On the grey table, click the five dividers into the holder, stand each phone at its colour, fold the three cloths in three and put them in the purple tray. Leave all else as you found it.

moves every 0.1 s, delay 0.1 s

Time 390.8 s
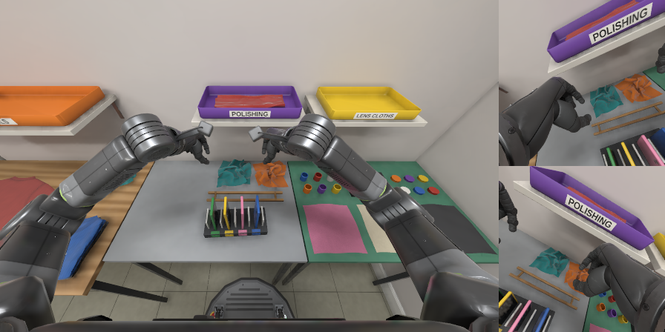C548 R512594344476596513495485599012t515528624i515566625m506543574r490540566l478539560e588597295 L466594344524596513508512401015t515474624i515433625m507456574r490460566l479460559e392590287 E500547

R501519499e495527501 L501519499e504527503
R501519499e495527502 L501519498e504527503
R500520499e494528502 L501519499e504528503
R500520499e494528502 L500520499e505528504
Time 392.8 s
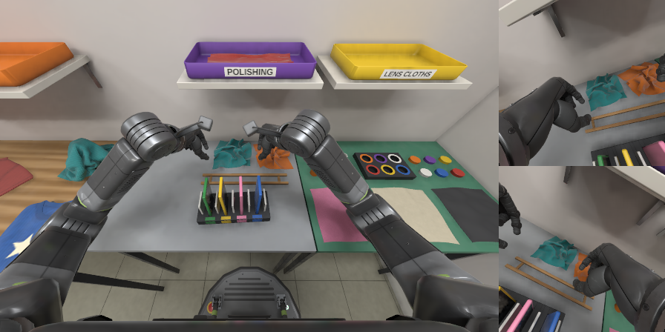C551 R508598342474596508495491599012t515528624i515566625m506543574r490540566l478539560e578605289 L465598342527595513517508402015t515474624i515433625m507456574r490460566l479460559e398599281 E500547

R488525516496500502500 L497525516497492497500
R489524516496500502500 L498524515498492497500
R489524515496500502500 L498524515498492497500
R490523516496500502500 L498522517499493498500
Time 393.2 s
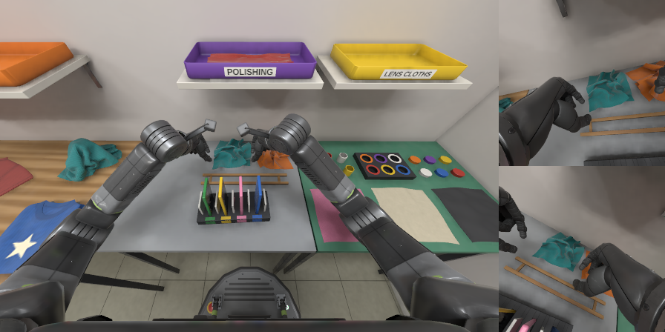C551 R502610350471596500494498600012t515528624i515566625m506543574r490540566l478539560e573608288 L464610350530595512531502405015t515474624i515433625m507456574r490460566l479460559e402604279 E500547

R492522518497500501500 L498521519499495498500
R494519521498499501500 L500518521
R497518524 L500516523500498500500
R500516526 L500514524500499500500
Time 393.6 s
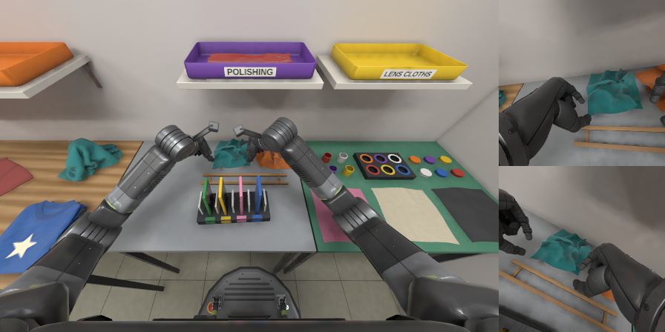C551 R499619357470595495494503600012t515528624i515566625m506543574r490540566l478539560e570608289 L463619358532594512536500407015t515474624i515433625m507456574r490460566l479460559e404606279 E500547

R501515526 L500514524e507498508
R501513524 L500512522e507497508
R500511521 L501511520e508498507
R501509517 L501509516
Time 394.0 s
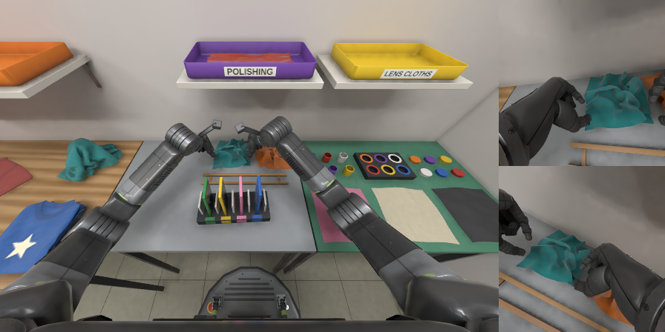C551 R499626368469595495493504600012t515528624i515566625m506543574r490540566l478539560e566606291 L463625369532594512537499407015t515474624i515433625m507456574r490460566l479460559e408605282 E500547

R501507512 L500506511
R500502506 L500502506
R500500501
R501499499
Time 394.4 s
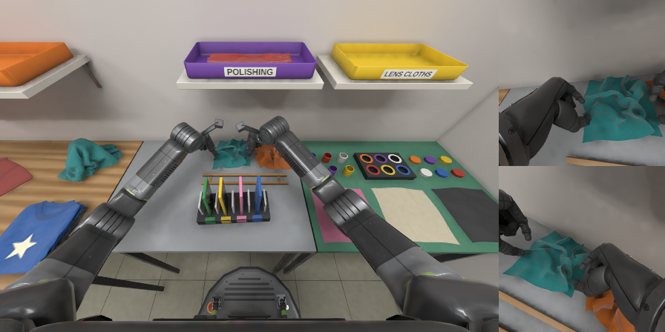C551 R499630374469595495493503600012t515528624i515566625m506543574r490540566l478539560e564604293 L463629374532594512537499407015t515474624i515433625m507456574r490460566l479460559e411605284 E500547

hold
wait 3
R501499500
hold
R501499499
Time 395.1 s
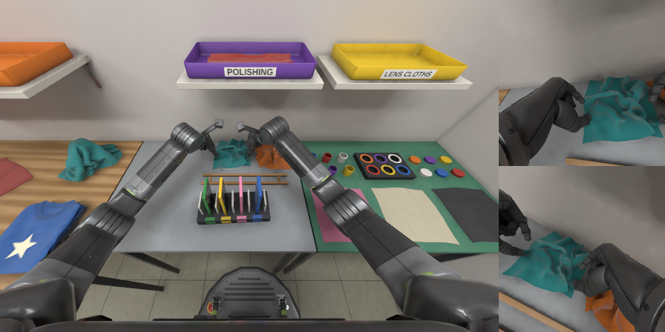C551 R499630374469595495494503600012t515528624i515566625m506543574r490540566l478539560e564604293 L463629374532594512537500407015t515474624i515433625m507456574r490460566l479460559e411605284 E500547

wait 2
R501503502498501500500t500497500i500502500 L500502499
R502507504497502500500 L500506499
R501510503i500502500 L500509499
R501511501 L501510499
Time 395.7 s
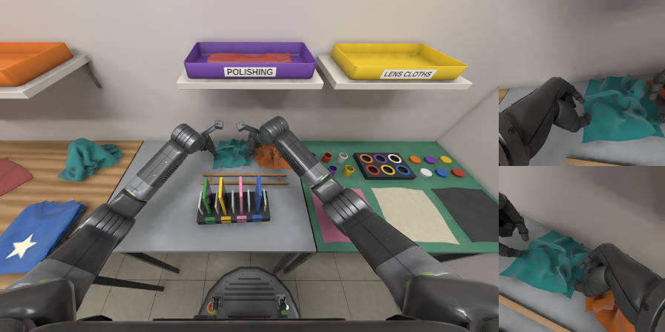C551 R500632375469595493495506600016t515525625i515568625m506543574r490540566l478539560e563604293 L463631374532594512537500407015t515474624i515433625m507456574r490460566l479460559e411606283 E500547

R500511499 L501510499
R500510499 L501510499
R500507499 L501508499
R501506499 L501506499
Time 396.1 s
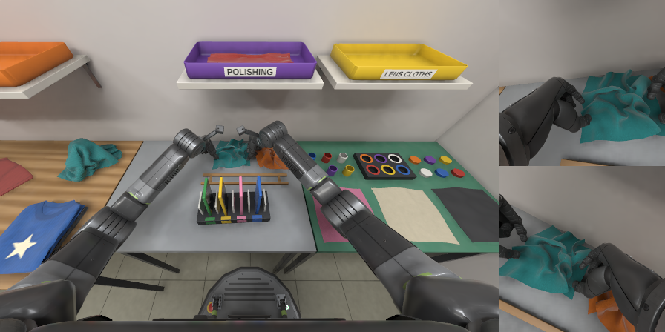C551 R499637376469595493495506600016t515525625i515569625m506543574r490540566l478539560e562605292 L463635374532594512537500407015t515474624i515433625m507456574r490460566l479460559e411607282 E500547

R501504499 L500504499
R501503499 L500503499
hold
R501501499 L501500499
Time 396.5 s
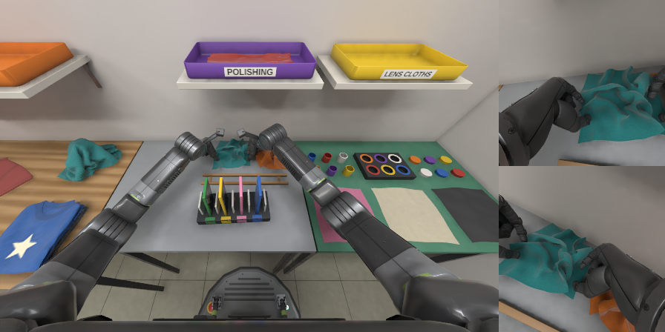C551 R500639376469595493495506600016t515525625i515568625m506543574r490540566l478539560e562606292 L463637374532594512537500407015t515474624i515433625m507456574r490460566l479460559e411608282 E500547

L501500499
hold
R500501499
hold
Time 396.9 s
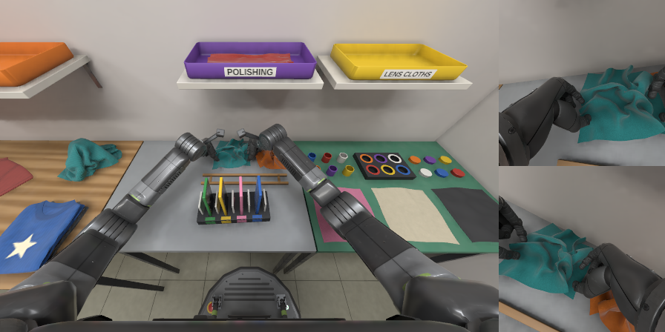C551 R500639376469595494495505600016t515525625i515568625m506543574r490540566l478539560e562606292 L463638374532594512537500407015t515474624i515433625m507456574r490460566l479460559e411608282 E500547

Ri499502501
hold
Rt500506500i500496500 Lt500495500i500504500
R501502499i500494500 L502498500
Li500505500
Ri500498499 Lt500496500i500504500
Rt500507498i501494498m500500499r500500499l501500499 Lt500497499i500504499m499500499r500500499
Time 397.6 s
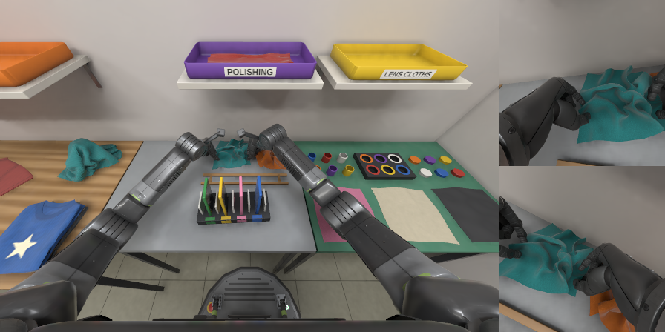C551 R500639376469595494495505600008t515530625i515562626m506543574r490540566l478539560e562606292 L463638374532594512537500407008t515470624i515437625m507456574r490460566l479460559e412608282 E500547

Rt500510498i501492498m500500497r500500497l501500497 Lt499500500i500501500m499500500r499500500
Rt500509498 Lt500499500i500502500r499500500
R500501499m500500497r500500497l501500497 Lt500496499i501505499m500500498r500500498l500500499
Rt500503499i501498499m500500497r500500497l501500497 Lt500501500i500501500m501500500r501500500l500501500
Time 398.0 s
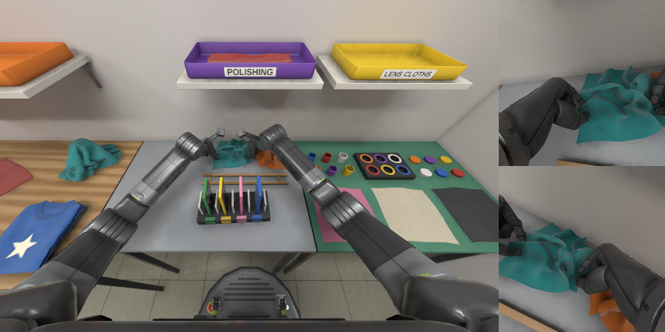C551 R500639376469595493495506600000t516538623i516555624m506543572r490540564l479539557e562606292 L463638374532594512537500407005t515468624i515439625m506456574r490460566l479460559e412608282 E500547

Rt499501500i500499500m500500497 Lt500501501i500498501
Rt500499500i500501500m500500497r500500497l500500498 Li499496501m500500501r500500501
Rt499498501i499502501m500500497r500501498l500501499
Rm500500499r500502499
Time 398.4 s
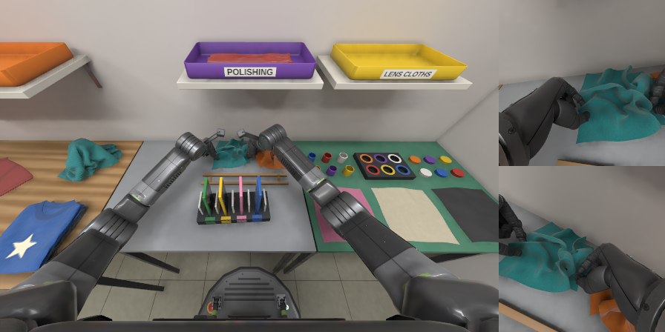C551 R500639376469595493495506600000t516539623i517555624m506544568r490540560l479539554e562606292 L463638374532594512537500407005t515468624i516440626m507456574r490460566l479461559e412608282 E500547

Rt499497501i499502501m500500501r500501501l500501501
Rm500500502r500500502l500500502
Rt499501500i500498500m500500502r500500502 Lt500493500i501505500
Rt500506498i501494498m500501500r500501500l501500500
Rt500508498i501492498m500500497r500501498l500501498 Lt500493500i501506500
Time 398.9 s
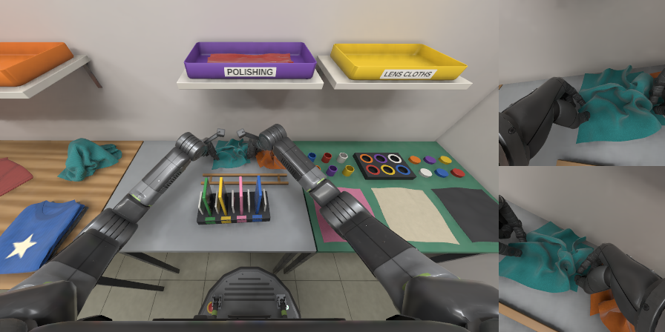C551 R499639376469595493495505600000t516538623i516556624m506544569r490541561l479540555e562606292 L463638374532594512537500407004t515467625i516440626m506456574r490460566l479461559e412608282 E500547

Ri501493498r500500497 Lt500494500i500506500
Rm500500497r499500497l500500498 Lt500494500i500505500
Rt500508497i501493497m500500497r499501497l500501498 Lt500493499i501507498
Ri501492497l500501498 Lt500492499i501508498
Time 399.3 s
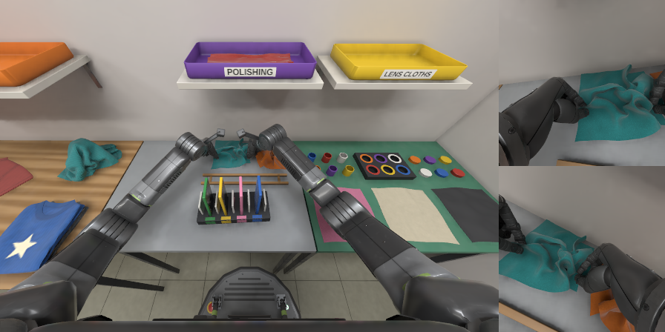C551 R499639376469595493495505600000t516539623i516554624m507544566r490541559l478541553e562606292 L463638374532594512537500407000t515461626i516445627m506456574r490460566l479461559e412608282 E500547

Rm500501498 Lt500493497
Rr500501499 Lt501489496i502513496m500500498r500500498l500499498
Lt501483494i503519493m500500497r500500497l501500497
Lm500500497l501499497
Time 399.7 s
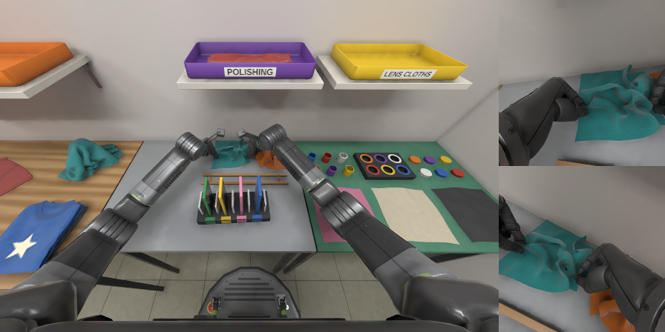C551 R499639376469595493495505600000t516539623i516554624m507545563r490542556l478542551e562606292 L463638374532594512537500407000t515461626i516446626m506456574r490460565l479461559e412608282 E500547

Lm500500497r500500497l501499497
Lm500500497r500500497
Lm500500497l500500498
Lm500500497r500500497l500500498
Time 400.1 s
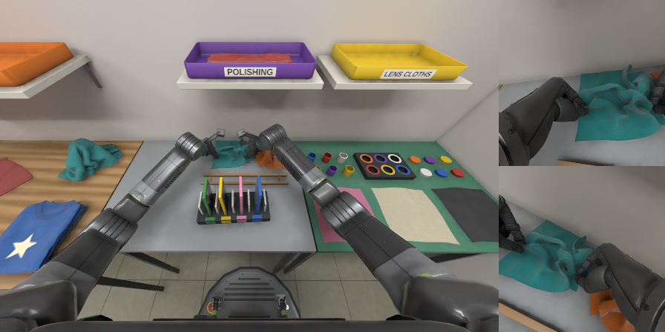C551 R499639376469595493495505600000t516539623i516554624m507545563r490543556l478542551e562606292 L463638374532594512537500407000t515460626i516446626m506456569r490460561l479460555e412608282 E500547

Lm500500497l500500498
Lm500500497r500499497l500499498
Lm500500497l500499498
Lm500500497
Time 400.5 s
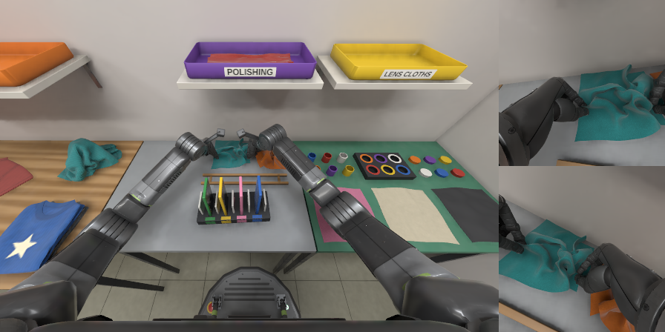C551 R499639376469595493495505600000t516539623i516554624m507545563r490543556l478542551e562606292 L463638374532594512537500407000t515460626i516445626m506456565r490459558l478459552e412608282 E500547

Lm500499498r500499499l500499499
hold
R501499498 L501498499r499499499
R501497498 L501496499r499499499
R501494499 L501495499
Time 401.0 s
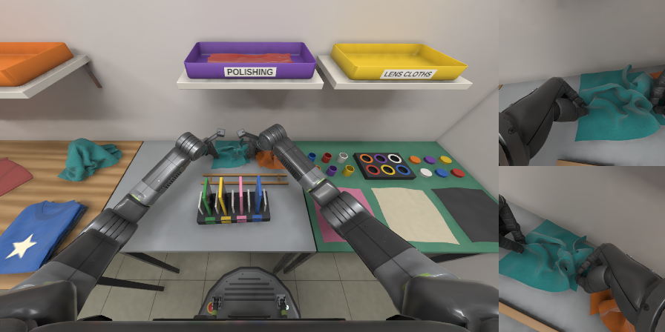C551 R500639376469595493495506600000t516539623i516554624m507545563r490543556l478542551e562606292 L463637374532594512537500407000t515460626i516445626m506455563r490458556l478458551e412608282 E500547

R501491500 L500493499r500499499
R500488499 L500492499
R500487499 L500491499
R501490499 L500492499
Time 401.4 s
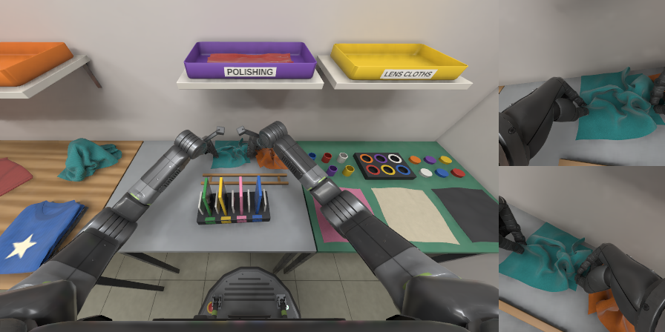C551 R500636376469595493495506600000t516539623i516554624m507545563r490543556l478542551e562605292 L463635374532594512537500407000t515460626i516445626m506455563r490457556l478458551e412608282 E500547

R501494499
hold
hold
hold
R500495498502501500500 L499494499501502501500
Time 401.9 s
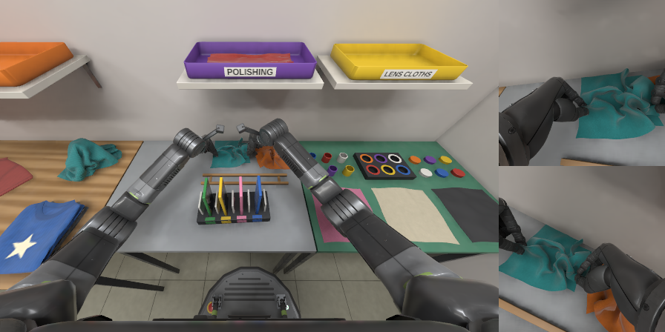C551 R500634376469595493495506600000t516539623i516554624m507545563r490543556l478542551e563605293 L463634374532594512537500407000t515460626i516445626m506455563r490457556l478458551e411607283 E500547

R499489497504502499500 L496489498501504501500
R499484495506502499500e506500500 L493484498501507501500
R499480494508502499500 L490482498501508502500
R499477494509503498500 L489478497502509503500
